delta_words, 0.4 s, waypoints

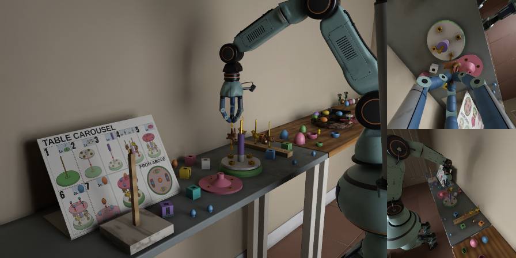R 141 329 1353, 0 100 -1, -20 -1 -98, 1, tips 0 -8 146, 7 5 147, -7 4 147. Base. Camera 1354, -1 26 97, 100 2 0

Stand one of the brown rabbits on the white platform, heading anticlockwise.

R right 1 down 26 away 1 ccw 4 close 1t500509495i487493492m513493492
